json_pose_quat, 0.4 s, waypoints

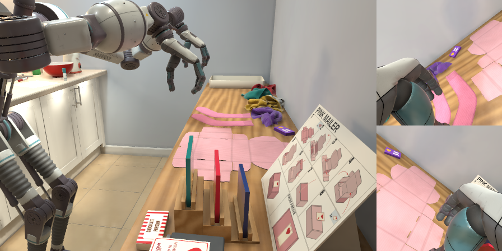R 758 -103 282, -7 -8 -99, 100 0 -7, 61, tips 21 17 153, 30 99 154, 6 98 154. L 730 376 308, -6 8 -100, -100 -1 6, 61, tips 21 -18 153, 30 -99 155, 6 -98 155. Base. Camera 935 -1097 476, -15 94 -32, 99 16 -1
{"right": {"position": [0.758, -0.103, 0.282], "rotation": [0.004, 0.704, 0.708, -0.053], "gripper": 0.061, "thumb": [0.021, 0.017, 0.153], "index": [0.030, 0.099, 0.154], "middle": [0.006, 0.098, 0.154]}, "left": {"position": [0.730, 0.376, 0.308], "rotation": [0.005, -0.711, 0.702, 0.050], "gripper": 0.061, "thumb": [0.021, -0.018, 0.153], "index": [0.030, -0.099, 0.155], "middle": [0.006, -0.098, 0.155]}, "base": [0.000, 0.000, 0.000]}

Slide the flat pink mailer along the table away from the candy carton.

{"right": {"position": [0.826, -0.169, 0.214], "rotation": [0.009, 0.704, 0.707, -0.069]}, "left": {"position": [0.804, 0.266, 0.237], "rotation": [0.011, -0.710, 0.701, 0.066], "thumb": [0.022, -0.018, 0.154], "middle": [0.006, -0.098, 0.154]}}
